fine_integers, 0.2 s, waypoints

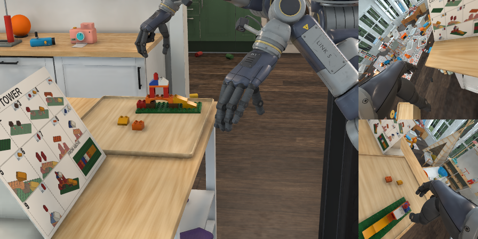R 414 -380 209, 0 0 -100, 98 19 0, 56, tips 14 12 124, 23 82 126, 6 82 125, -10 41 65, -21 39 59. L 369 345 232, 0 0 -100, -91 -42 -1, 96, tips 15 12 123, 21 -106 124, 4 -106 125, -13 -107 122, -28 -104 102. Base. Camera 714 1312 617, -20 -91 -36, -97 23 -4
41440,-38047,20920,-19981,-24235,44,5559,1444,1161,12449,2335,8210,12559,647,8230,12541,-960,4074,6537,-2138,3884,5938,36878,34500,23156,-26464,16849,-46,9600,1504,1199,12309,2111,-10566,12424,400,-10620,12530,-1255,-10690,12154,-2815,-10437,10222,0,0,0

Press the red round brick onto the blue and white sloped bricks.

41450,-38038,20748,-19942,-24272,-69,5502,1452,1172,12451,2329,8183,12557,633,8171,12549,-963,3999,6566,-2145,3884,5891,36883,34469,23151,-26422,16915,-44,9600,1502,1198,12309,2112,-10566,12424,400,-10619,12530,-1257,-10690,12154,-2817,-10436,10223,-12,16,1
